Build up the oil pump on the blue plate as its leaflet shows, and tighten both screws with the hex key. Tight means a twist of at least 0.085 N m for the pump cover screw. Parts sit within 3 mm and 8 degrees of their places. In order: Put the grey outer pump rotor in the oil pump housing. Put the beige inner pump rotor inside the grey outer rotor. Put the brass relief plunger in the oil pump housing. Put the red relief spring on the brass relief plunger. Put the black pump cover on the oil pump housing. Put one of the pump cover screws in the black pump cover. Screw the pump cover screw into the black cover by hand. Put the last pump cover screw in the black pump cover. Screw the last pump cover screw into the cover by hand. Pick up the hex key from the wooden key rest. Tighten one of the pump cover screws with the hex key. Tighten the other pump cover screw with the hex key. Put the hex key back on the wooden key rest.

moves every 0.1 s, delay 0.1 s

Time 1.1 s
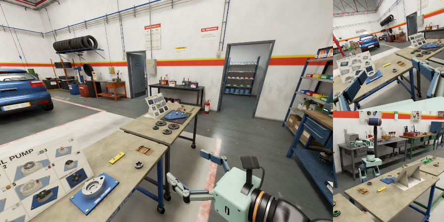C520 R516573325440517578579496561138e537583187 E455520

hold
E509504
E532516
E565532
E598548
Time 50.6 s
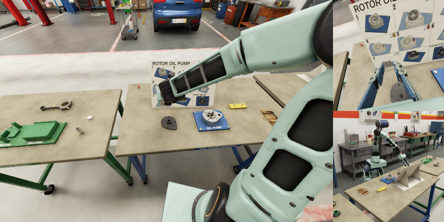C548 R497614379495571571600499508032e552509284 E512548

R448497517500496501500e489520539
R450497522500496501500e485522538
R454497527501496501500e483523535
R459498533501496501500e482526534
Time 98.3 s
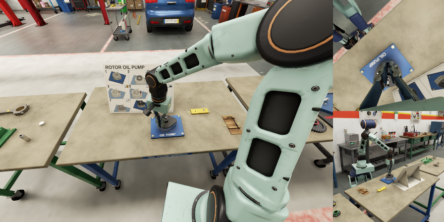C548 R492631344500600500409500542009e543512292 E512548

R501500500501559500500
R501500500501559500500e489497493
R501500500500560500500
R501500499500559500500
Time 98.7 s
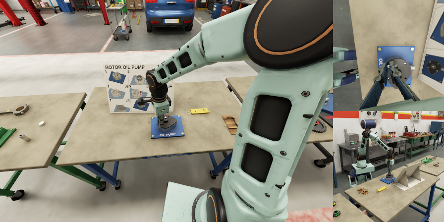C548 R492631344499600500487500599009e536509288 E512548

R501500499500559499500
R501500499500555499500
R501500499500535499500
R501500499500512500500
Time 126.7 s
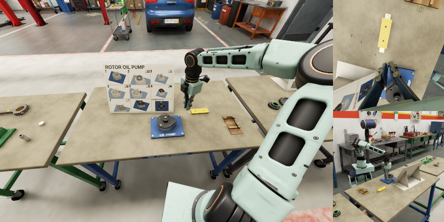C548 R528626370500600500560500420009e580532303 E512548

R465495486499450500500e498511513
R465497487500451500500e496512514
R466500488500456500500e494512515
R470502489499463501500
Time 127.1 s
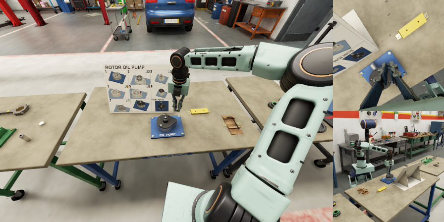C548 R510624363500600501600500491009e578537310 E512548

R480506493499478501500
R490508496500491500500
R496506498
hold
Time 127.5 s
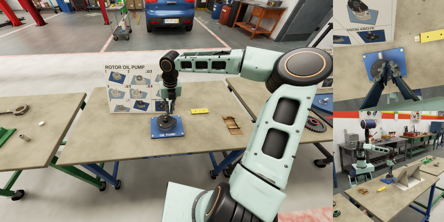C548 R503626360500600500598500519009e576540313 E512548

R500500500
hold
R500500500
R500502499
R499504498
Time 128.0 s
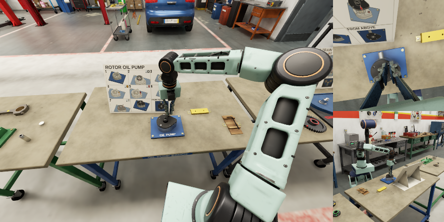C548 R503627360500600500598500519009e576540313 E512548

R499505498
R499505499
R499506499
R500506500
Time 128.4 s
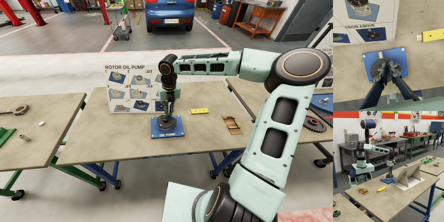C548 R502629359500600500598500519009e575540314 E512548

R500506500
R500505500
R500505500
hold
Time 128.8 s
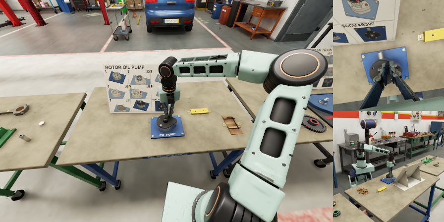C548 R502631359500600500598500519009e575541314 E512548

hold
R500500500
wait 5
R499500501
R499500501500505500500
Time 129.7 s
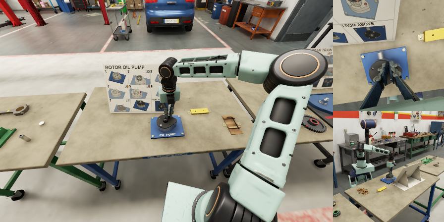C548 R502631359500600500598500519009e576541314 E512548

R499501501500526501500
R499501501500548501500
R499501501501558500500e487480491
R499501501501559500500
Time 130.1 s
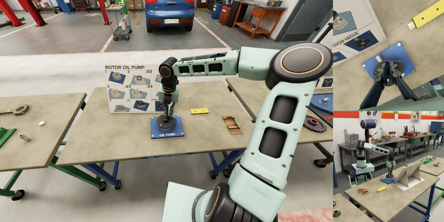C548 R502631360500600500596500471009e573537313 E512548

R499501501501560500500
R500501501501560500500
R500501501501559500500e482483489
R500501501500560500500
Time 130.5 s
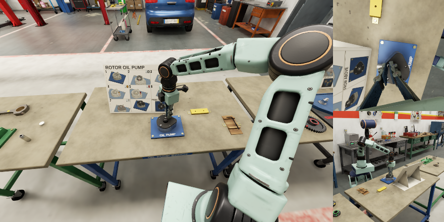C548 R502631360500600500527500404009e564527307 E512548

R500501501500560500500
R500501501501560500500
R500501500501560500500e481487490
R500501500501560500500
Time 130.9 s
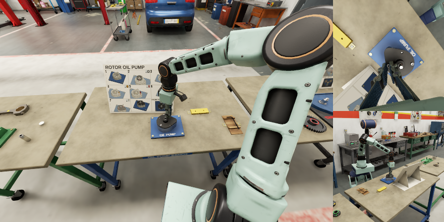C548 R503631360500600500451500413009e557521304 E512548

R500501500500560500500
R500501500500559500500
R499501500500559500500e484493493
R499501500501559500500
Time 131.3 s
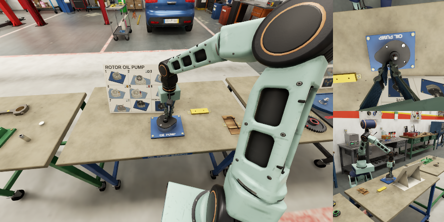C548 R503631360500600500400500496009e548516299 E512548

R499501500501559500500
R499501500500559500500
R499501500500559500500
R498501500500559500500e488497496
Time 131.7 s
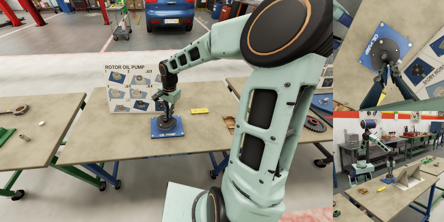C548 R503631360500600500433500574009e540514296 E512548

R498501501500560500500
R498501501500559500500
R498501501501559500500
R498501501501559500500
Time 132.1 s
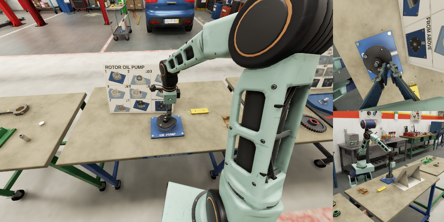C548 R503631360500600499516501599009e535512294 E512548

R498501502500560500500
R498501502500557500500
R498501502501543500500
R498501502501528500500e487499496
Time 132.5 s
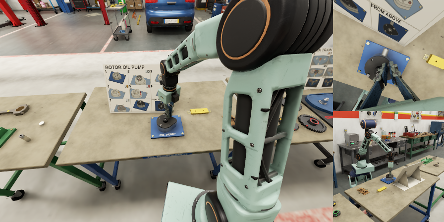C548 R503631360500600499582501557009e530512292 E512548

R498502502500521500500
R498502502500520500500
R498503501500520500500
R497502502500517500500
